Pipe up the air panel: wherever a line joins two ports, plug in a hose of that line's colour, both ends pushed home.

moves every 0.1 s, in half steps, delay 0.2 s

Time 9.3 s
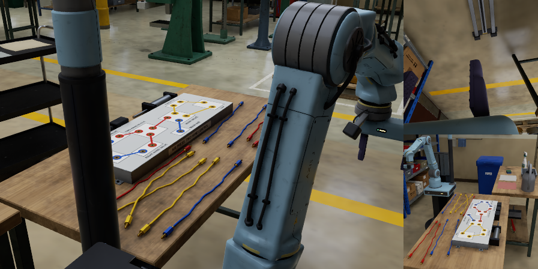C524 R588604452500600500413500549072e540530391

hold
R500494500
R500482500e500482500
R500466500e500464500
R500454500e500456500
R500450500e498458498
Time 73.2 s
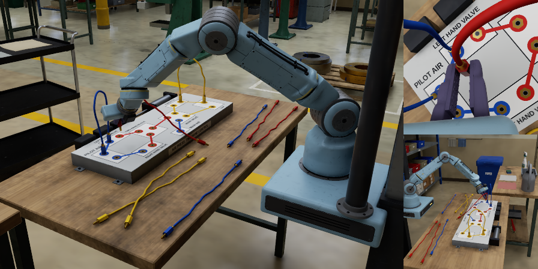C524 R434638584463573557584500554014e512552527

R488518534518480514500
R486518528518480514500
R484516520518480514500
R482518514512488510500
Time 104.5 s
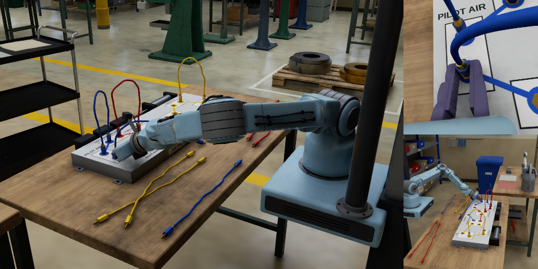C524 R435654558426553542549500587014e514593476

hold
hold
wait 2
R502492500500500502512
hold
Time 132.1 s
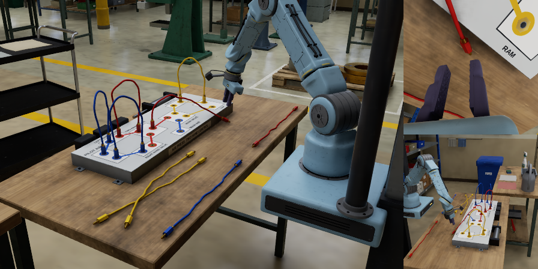C524 R525647654478598501464491593026e559541600

R490560504516502484500e424536484
R496554506516502484500e434536484
R498542504512502486500e446532486
R498532502510502490500e456526486
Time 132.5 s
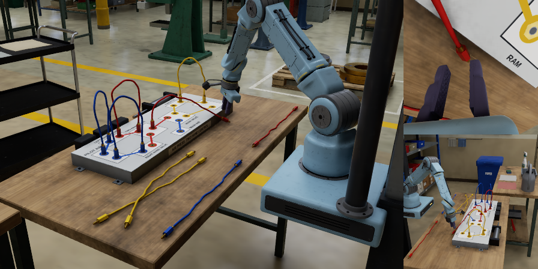C524 R523656655485599509465486593026e548547598

R500524502e474518494
R500520500
R500514502
R500510500
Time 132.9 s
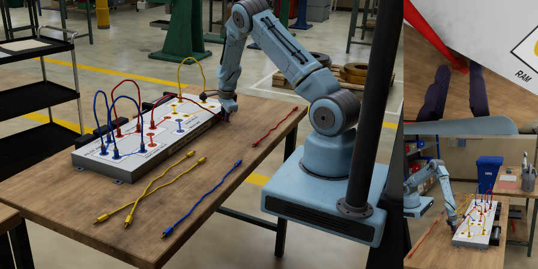C524 R523664656493598516465482592026e539553596

R500506500
hold
hold
R500498500500500500474
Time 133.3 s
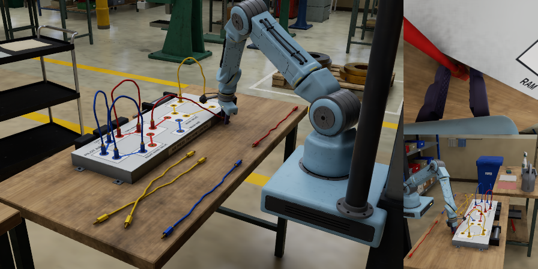C524 R523666656493598516465482592026e539554597

hold
R500500500
hold
hold
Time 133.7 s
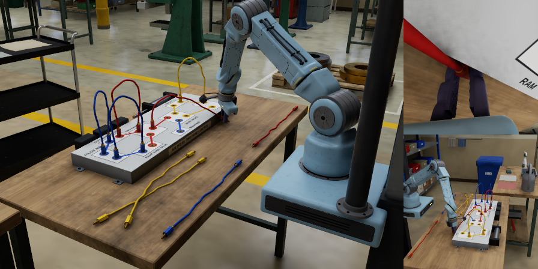C524 R523666656493598516465482592013e539554597

hold
hold
hold
R498480500498500504500
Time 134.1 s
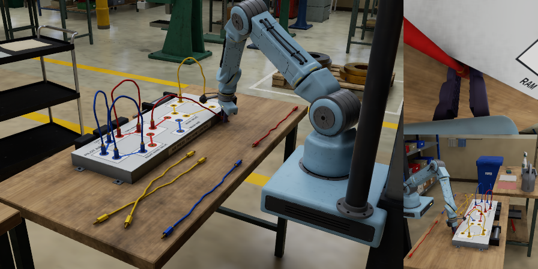C524 R523666656493598516465482592012e539554597

R496458500494502510500
R484440496488502520500
R464434492484502526500
R442434488482502530500
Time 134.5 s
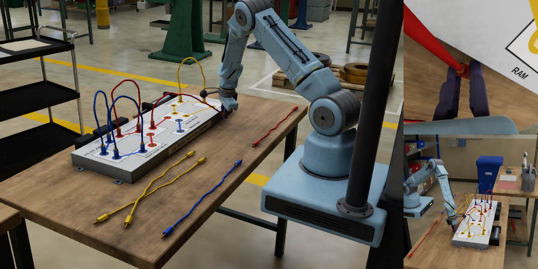C524 R522660656488598513466483593012e541551597

R430440482482502530500
R424446482482502530500
R418452480484502532500
R412462478484500532500
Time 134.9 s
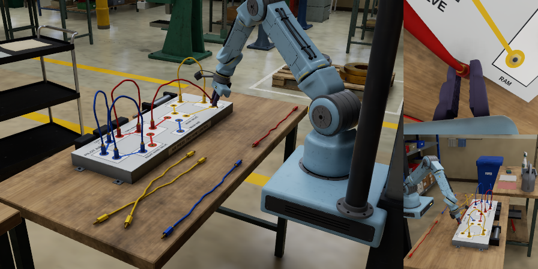C524 R510646652467594501471489595012e550544597

R410472478484500532500
R406484478484500532500
R408494476484500532500
R412508476484500532500
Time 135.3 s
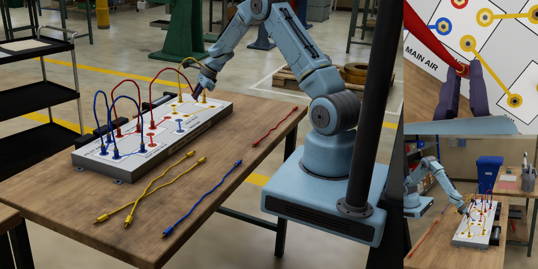C524 R490638648446583490473494596012e553545600

R420520480486500532500
R436528484488500532500
R454532488490500528500
R470530492494500516500
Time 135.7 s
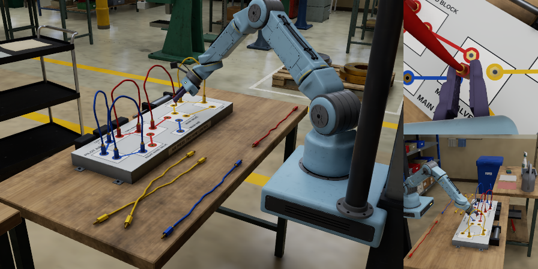C524 R472640643428567481474499596012e552554607

R480526494
R488516496
R496506498500500500500
hold
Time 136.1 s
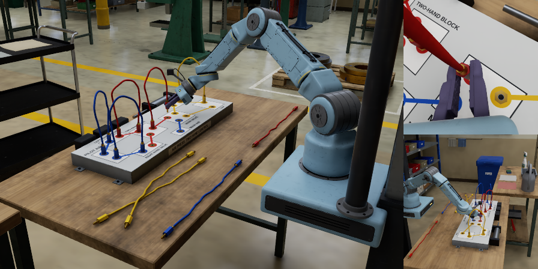C524 R465646641422558479474500596012e552563613

hold
R502510500
R502518500
R502518500
R500516500
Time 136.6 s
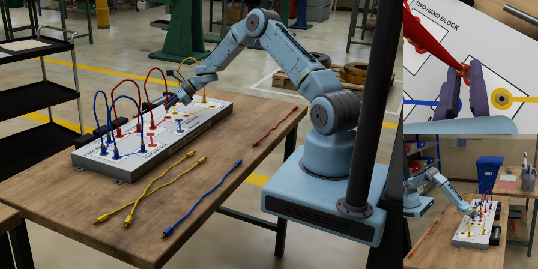C524 R465648641421558479474500596012e551565614

R500516500
R500516500e506514510
R500516498e506514510
R502516500e500512508
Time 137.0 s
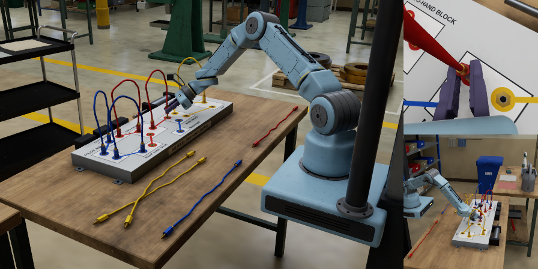C524 R466651641421558479474500596012e551567615

R500516500e498510504
Re496508502
hold
hold
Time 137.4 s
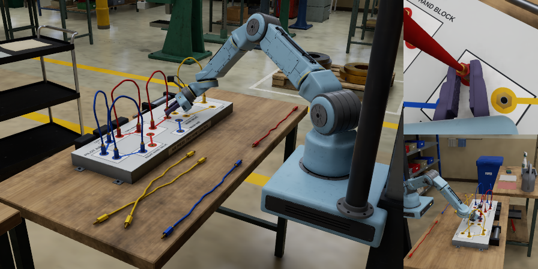C524 R466652641421557479473500596012e552568616

hold
R500518500
R502530500
R502540500
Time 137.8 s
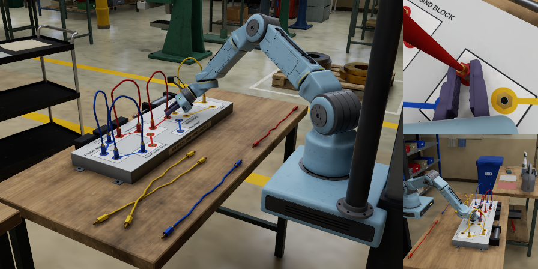C524 R465653641421558479474500596012e552569616

R500548500
R500550500
R500540498500500494500
R500528500
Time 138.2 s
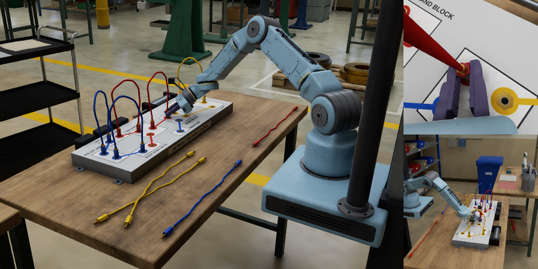C524 R466655641420556478473499596012e552571618

R500514500
R500502500
R502492498
R502488500
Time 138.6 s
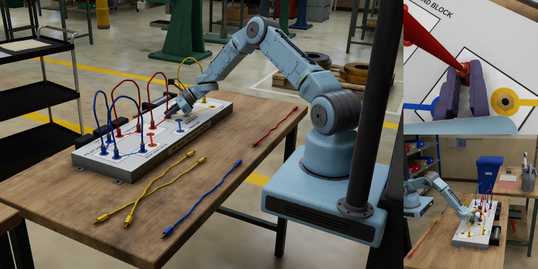C524 R465655641421557478473500596012e552571617

hold
hold
R502488500500500500513
hold
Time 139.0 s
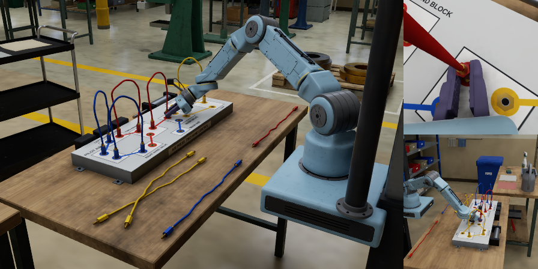C524 R465655641421558478474500596012e552570616

hold
hold
R508492502
R520470508
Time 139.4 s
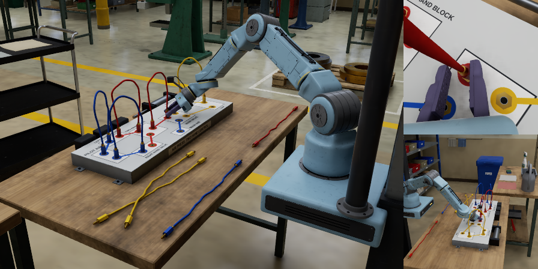C524 R465653641421558479474500596025e552568616

R532454514500508500500
R540458516500524500500
R544466514500534500500
R550470512500538498500
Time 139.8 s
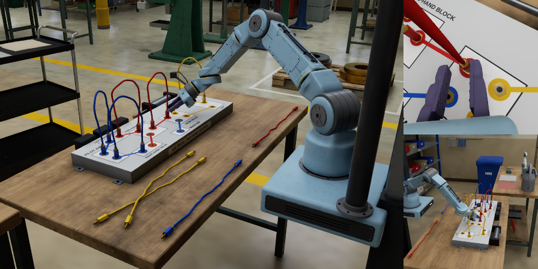C524 R469647643421558481476500597025e555563615

R554476510500538496500
R556480504500538494500
R556484498498536494500
R554490490498534492500e496450454
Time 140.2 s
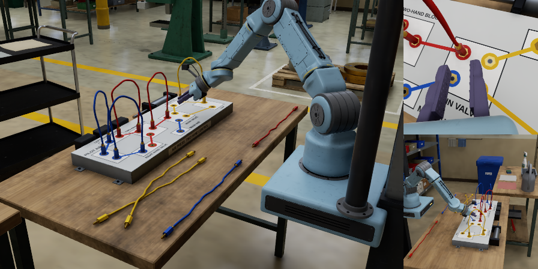C524 R480641645419559503503500600025e565551612

R554496486498536492500e474448440
R552496480498536492500e466452434
R554498478498536490500e460458430
R552500476496536488500e452462426
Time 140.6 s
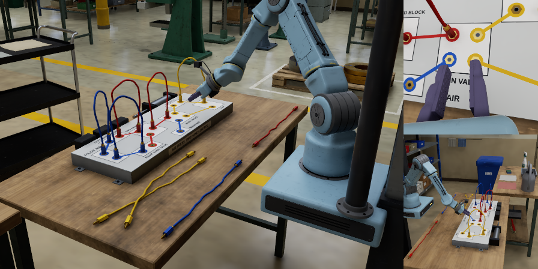C524 R493638643426563523530500595025e566540602

R550502474494538488500e452470428
R548504474492538490500e458476432
R550504472492536490500e462480434
R548502472490536488500
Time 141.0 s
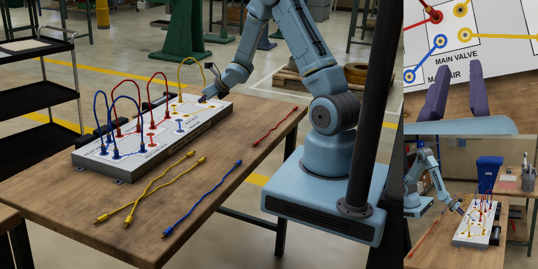C524 R504638638440570540555500583025e557532587

R546504472488536488500
R546504472488534488500e478488450
R546506470488534488500
R544504470486534490500
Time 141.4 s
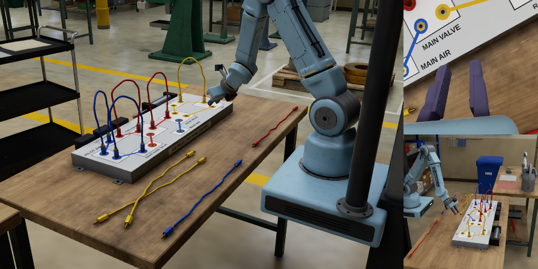C524 R517639631460578548578501563025e550527572

R544504474484534490500
R546504474482532490500
R544504472480532492500
R544504472480532494500
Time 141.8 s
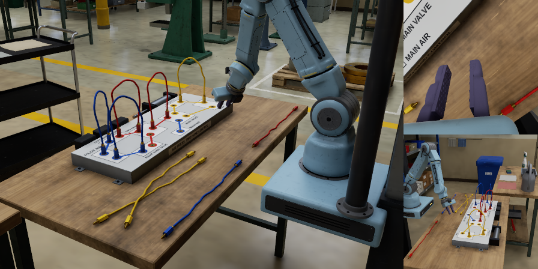C524 R526640625477585547590500543025e548525566

R542506474480532494500
R542508474478532496500
R542508474478532496500
R542510474476530498500
